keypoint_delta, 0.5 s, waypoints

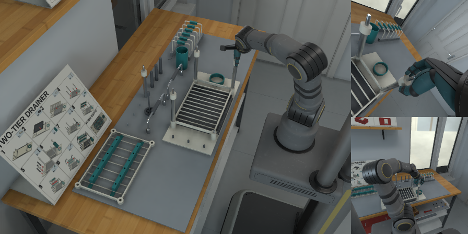R 248 936 1161, -1 100 0, 16 0 99, 31, tips 13 18 105, 20 61 105, 5 61 106. Base. Camera 1141, 0 74 67, 100 0 0

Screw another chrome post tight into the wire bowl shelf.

R500505500541501515463501483t500500500i500500500m500500500
